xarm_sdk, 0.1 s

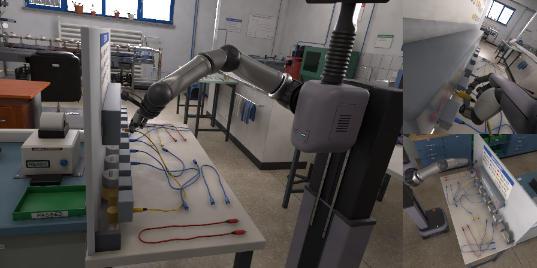R 644 -178 1034, 44 -7 -90, -16 -99 0, 2, tips 15 28 91, 18 47 93, 5 38 53, -8 36 46. Base. Camera 685 727 1352, -29 -90 -32, -96 27 10
arm.set_servo_cartesian([643.9, -178.4, 1034.3, -179.8, -26.4, -9.1])
arm.set_gripper_position(22)
arm.move_thumb(14.7, 27.8, 90.5)
arm.move_index(18.5, 47.1, 92.6)
arm.move_middle(5.3, 38.0, 52.5)
arm.move_ring(-8.4, 36.4, 46.5)
base.move(0.0, 0.0, 0.0)

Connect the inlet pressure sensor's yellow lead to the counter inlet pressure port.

arm.set_servo_cartesian([652.7, -177.8, 1034.2, -180.0, -25.8, -9.2])
arm.set_gripper_position(0)
arm.move_thumb(17.7, 38.8, 84.5)
arm.move_index(17.3, 36.1, 85.3)
arm.move_ring(-8.3, 36.4, 46.4)
